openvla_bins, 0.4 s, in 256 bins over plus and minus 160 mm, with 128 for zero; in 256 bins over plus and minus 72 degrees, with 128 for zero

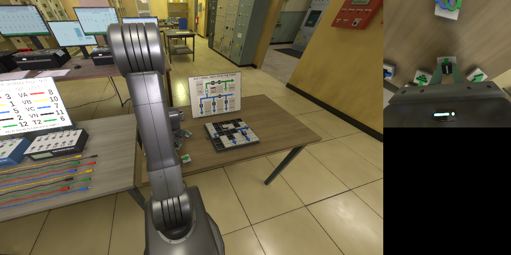R -93 101 792, 0 73 69, 92 26 -28, 23. Base. Head -16 43. Camera 1469, 0 -73 -69

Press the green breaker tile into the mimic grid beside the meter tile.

164 86 121 128 138 137 0 128 128 128 128 128
